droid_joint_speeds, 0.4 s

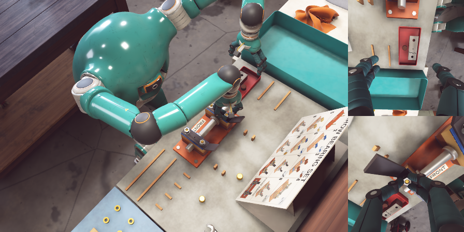R joints 136 37 -86 89 -69 85 33, 471 51 101, 0 1 -100, -69 -73 -1, 7, tips 0 -13 145, 12 12 146, -12 11 146. L joints 138 87 -83 117 -62 97 -121, 420 237 175, -1 0 -100, -100 4 1, 115, tips 0 66 145, 12 -65 146, -12 -65 147. Torso joints 367. Base. Camera 816 -483 1209, -39 32 -86, 76 64 -11

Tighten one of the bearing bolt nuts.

[0.17, 0.00, -0.26, -0.01, 0.19, -0.17, 1.96, 1.00, 0.000, 0.000, 0.000, 0.000, 0.000, 0.000, 0.000, 0.000, 0.000, -0.01, 0.00, 0.00, 0.00, -0.01, -0.01, 0.00, 0.09, 0.000, 0.000, 0.000, 0.000, 0.000, 0.000, 0.000, 0.000, 0.000, 0.003, 0.000, 0.000, 0.000]
